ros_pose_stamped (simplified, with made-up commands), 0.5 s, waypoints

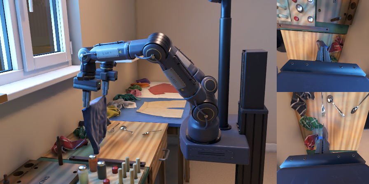R 571 45 1029, 14 0 -99, -99 0 -14, 2. L 571 277 1029, 13 0 -99, 99 0 13, 1. Base. Camera 41 1355 1353, 25 -94 -23, -97 -25 -4
right_pose: {position: {x: 0.5712, y: 0.0447, z: 1.0288}, orientation: {x: -0.706, y: 0.705, z: -0.048, w: 0.049}}
right_gripper: {position: 0.0017}
left_pose: {position: {x: 0.5706, y: 0.2769, z: 1.0291}, orientation: {x: 0.705, y: 0.706, z: 0.048, w: 0.047}}
left_gripper: {position: 0.0015}
base: {forward: 0.0000, left: 0.0000, turn_left: 0.000}

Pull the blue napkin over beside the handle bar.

right_pose: {position: {x: 0.4456, y: 0.0416, z: 0.8799}, orientation: {x: -0.703, y: 0.706, z: -0.064, w: 0.060}}
right_gripper: {position: 0.0000}
left_pose: {position: {x: 0.4450, y: 0.2763, z: 0.8794}, orientation: {x: 0.703, y: 0.705, z: 0.063, w: 0.062}}
left_gripper: {position: 0.0048}
base: {forward: 0.0000, left: -0.0001, turn_left: 0.000}
